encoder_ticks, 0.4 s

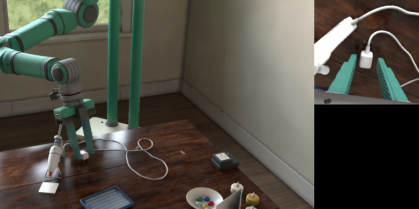R joints 22 79 -84 100 -104 80 -169, 634 318 946, 13 28 -95, -92 40 -1, 42. Camera 1739 917 1758, -85 -28 -45, -34 94 6
2298,2946,1093,3187,868,2957,120,42

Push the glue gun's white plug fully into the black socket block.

2299,2946,1092,3183,869,2956,113,32
